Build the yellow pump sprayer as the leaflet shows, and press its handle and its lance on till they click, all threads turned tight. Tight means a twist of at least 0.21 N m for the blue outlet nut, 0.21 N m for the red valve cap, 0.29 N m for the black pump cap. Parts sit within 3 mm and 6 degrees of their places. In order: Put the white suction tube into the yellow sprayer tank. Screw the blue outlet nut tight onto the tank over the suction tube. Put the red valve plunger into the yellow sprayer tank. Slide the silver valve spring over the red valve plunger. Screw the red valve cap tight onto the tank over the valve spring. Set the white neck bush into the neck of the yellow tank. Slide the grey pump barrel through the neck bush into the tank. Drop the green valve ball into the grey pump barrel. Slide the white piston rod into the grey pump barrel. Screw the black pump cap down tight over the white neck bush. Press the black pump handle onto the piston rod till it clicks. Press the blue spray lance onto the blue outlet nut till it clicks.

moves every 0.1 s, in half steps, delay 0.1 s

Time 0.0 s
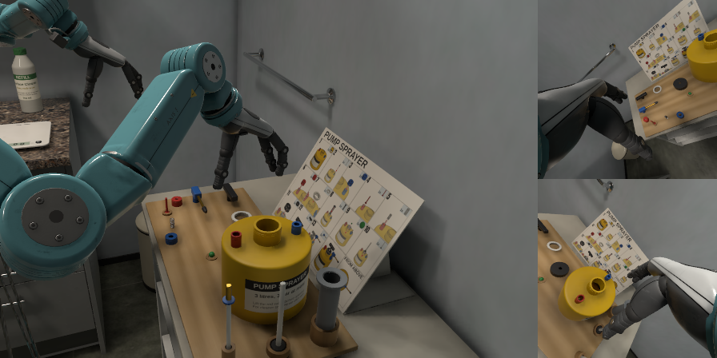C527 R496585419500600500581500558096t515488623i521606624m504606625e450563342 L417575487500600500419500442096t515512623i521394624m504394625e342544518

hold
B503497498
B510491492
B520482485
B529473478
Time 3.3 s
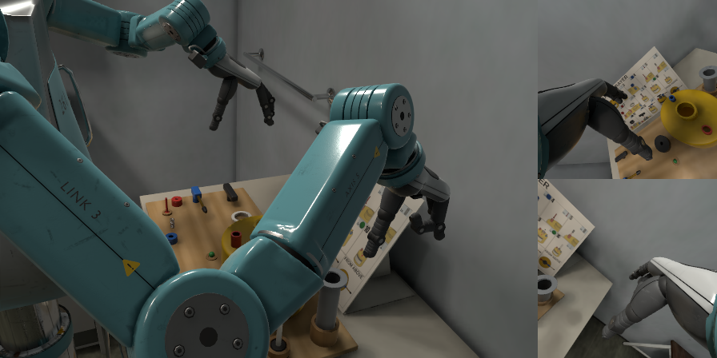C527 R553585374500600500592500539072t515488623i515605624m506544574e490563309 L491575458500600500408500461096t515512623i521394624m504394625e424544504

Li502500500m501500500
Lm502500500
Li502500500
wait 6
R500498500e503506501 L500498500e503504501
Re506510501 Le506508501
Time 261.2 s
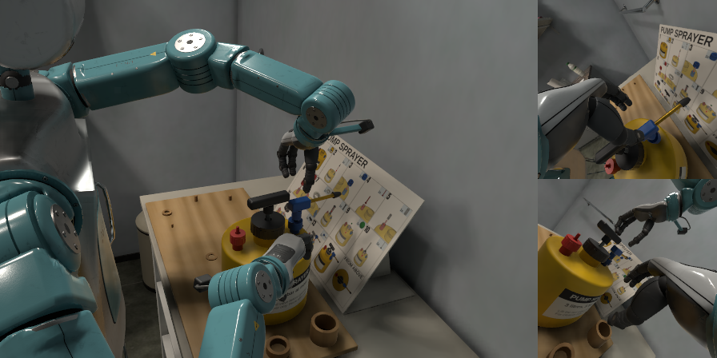C527 R520624398525585546542448574069t515505625i523589625m506589625e485604286 L519600451504600505541503409063t515492624i524414626m506414625e466542466

R525496469 L460486563499536503500m500498500e449442575
R512498485 L457488562499536503500e444456578
L459488561498534501500e443468577
L467490551500528500500
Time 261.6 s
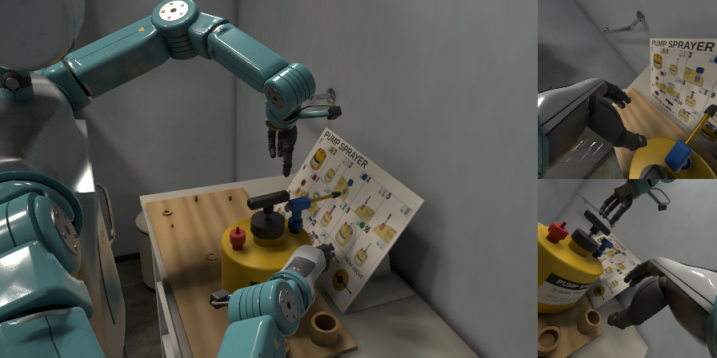C527 R524623392525585546542448574069t515505625i523589625m506589625e485599282 L511597463504600504518503402070t515496624i524411625m506411625e458534478

L476494535500520500500
L488496518501510502500
hold
hold
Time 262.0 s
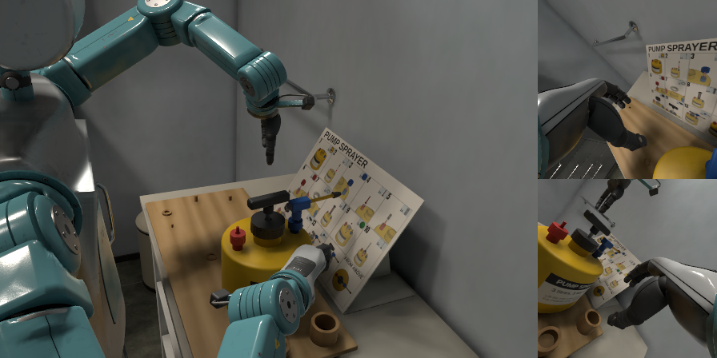C527 R524623392525585546542448574069t515505625i523589625m506589625e485599282 L506596471505600503503503400070t515496624i524411625m506411625e449531488

L502502499500500500500
hold
L500500500
hold
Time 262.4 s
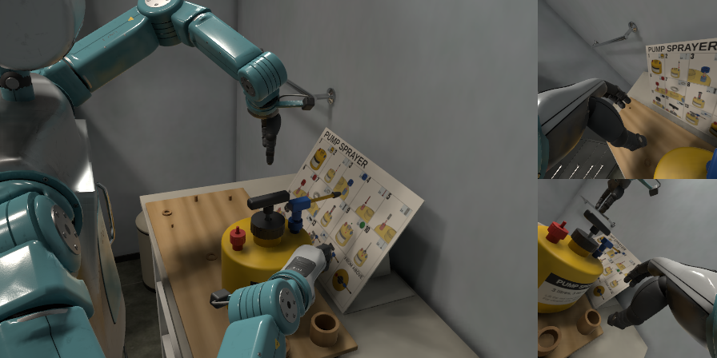C527 R524623392525585546542448574069t515505625i523589625m506589625e485599282 L506596471505600503503503400070t515496624i524411625m506411625e449531488

hold
hold
hold
hold
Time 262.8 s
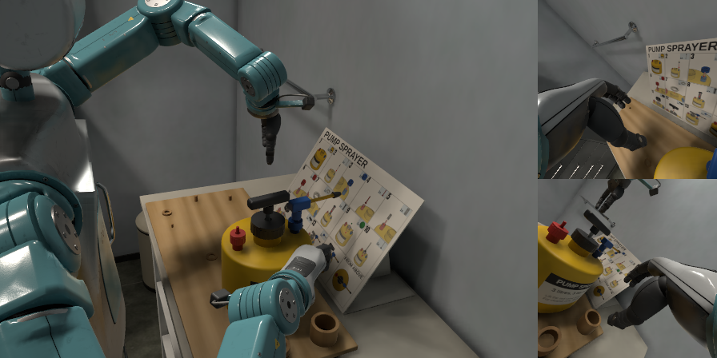C527 R524623392525585546542448574069t515505625i523589625m506589625e485599282 L506596471505600503503503400070t515496624i524411625m506411625e449531488

hold
hold
hold
hold
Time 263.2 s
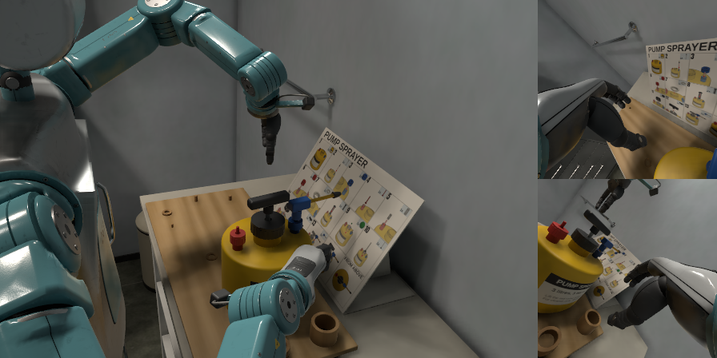C527 R524623392525585546542448574069t515505625i523589625m506589625e485599282 L506596471505600503503503400070t515496624i524411625m506411625e449531488

done
